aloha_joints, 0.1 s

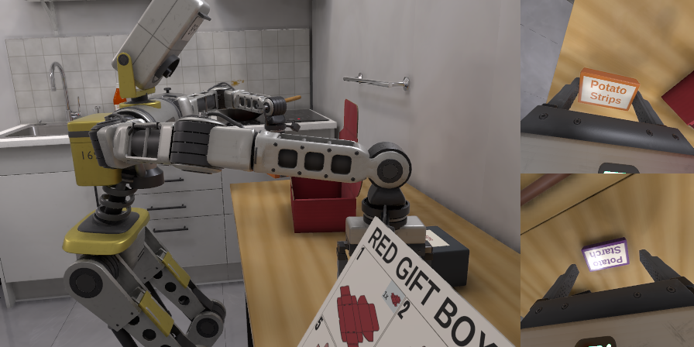R joints 100 47 -115 43 -72 83 -95, 545 -483 60, 0 0 -100, -100 3 0, 110. L joints 103 65 -103 118 -86 86 -105, 384 273 68, 0 0 -100, 40 -92 0, 88. Torso joints 333. Base. Camera 384 -1099 428, -4 96 -26, 100 3 -4
[1.790, 1.143, -1.796, 2.053, -1.503, 1.506, -1.829, 0.80, 1.746, 0.827, -2.008, 0.748, -1.261, 1.453, -1.663, 1.00, 0.333, 0.000, 0.000, 0.000]

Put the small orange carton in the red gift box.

[1.867, 1.006, -1.802, 1.992, -1.421, 1.525, -1.604, 0.76, 1.751, 0.828, -2.008, 0.749, -1.262, 1.457, -1.662, 1.00, 0.331, 0.000, 0.000, 0.000]
